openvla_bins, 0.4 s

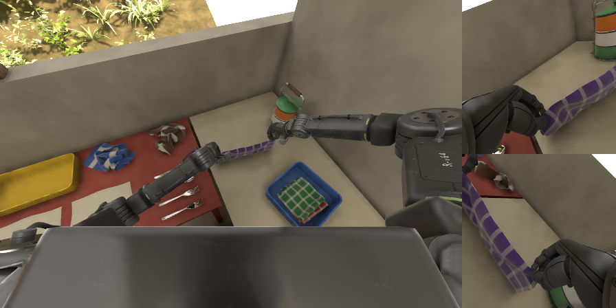R 201 -76 752, 0 50 87, -54 -73 42, 0, tips 14 37 102, 19 47 105, 5 44 104, -8 36 47, -18 35 43. L -58 5 706, 27 42 87, 24 84 -48, 0, tips 15 -37 102, 20 -48 105, 6 -47 104, -9 -36 47, -18 -35 43. Base. Head 0 60. Camera 1537, 0 -50 -87

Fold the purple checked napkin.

135 149 135 128 130 132 0 128 128 128 128 128 128 128 128 128 128 128 128 128 128 128 134 149 134 128 124 133 0 128 128 128 128 128 128 128 128 128 128 128 128 128 128 128 128 128 128 128 128
